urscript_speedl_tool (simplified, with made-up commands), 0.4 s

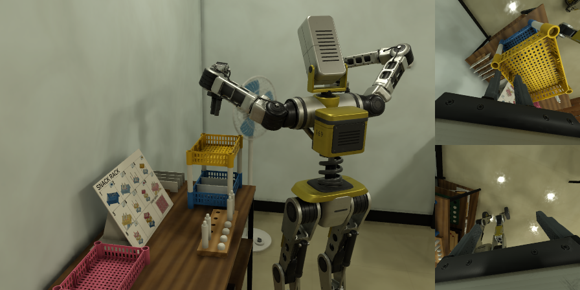R 578 479 2038, 0 100 0, 95 0 32, 110. L -17 490 1965, -16 98 -12, 54 -2 -84, 27. Base. Camera 867, 0 32 95, 100 1 0

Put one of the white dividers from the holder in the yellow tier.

right: speedl(in_tool([0.000, 0.000, 0.000, 0.00, 0.00, 0.00]), a=5)
right: rq_move(0)
left: speedl(in_tool([-0.164, -0.078, 0.150, 0.10, 0.02, 0.44]), a=5)
left: rq_move(193)
set_base([0.000, 0.000, 0.000])
